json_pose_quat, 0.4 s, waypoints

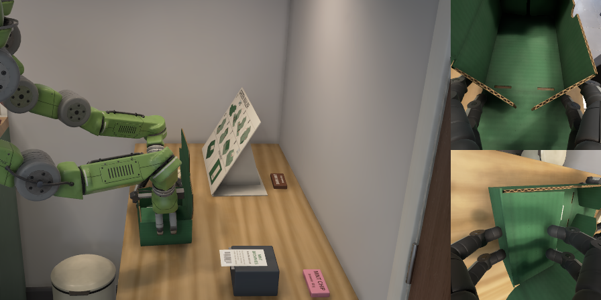R 494 -24 70, 14 47 -87, 13 87 48, 58, tips 18 -38 136, 18 36 137, -18 36 136, -18 -37 136. L 520 170 30, -9 -69 -71, -99 12 1, 126, tips 18 77 144, 18 -80 142, -18 -69 148, -18 65 149. Base. Camera 161 -1429 861, 31 87 -37, 95 -32 4
{"right": {"position": [0.494, -0.024, 0.070], "rotation": [0.052, 0.078, 0.965, 0.246], "gripper": 0.058, "thumb": [0.018, -0.038, 0.136], "index": [0.018, 0.036, 0.137], "middle": [-0.018, 0.036, 0.136], "ring": [-0.018, -0.037, 0.136]}, "left": {"position": [0.520, 0.170, 0.030], "rotation": [0.285, 0.614, -0.692, 0.249], "gripper": 0.126, "thumb": [0.018, 0.077, 0.144], "index": [0.018, -0.080, 0.142], "middle": [-0.018, -0.069, 0.148], "ring": [-0.018, 0.065, 0.149]}, "base": [0.000, 0.000, 0.000]}

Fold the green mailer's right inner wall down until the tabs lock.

{"right": {"position": [0.494, -0.023, 0.067], "rotation": [0.051, 0.080, 0.964, 0.248], "gripper": 0.056, "thumb": [0.018, -0.036, 0.136], "ring": [-0.018, -0.035, 0.137]}, "left": {"position": [0.520, 0.168, 0.031], "rotation": [0.288, 0.610, -0.694, 0.251], "thumb": [0.018, 0.079, 0.143], "index": [0.018, -0.082, 0.140], "middle": [-0.018, -0.072, 0.147], "ring": [-0.018, 0.071, 0.148]}}
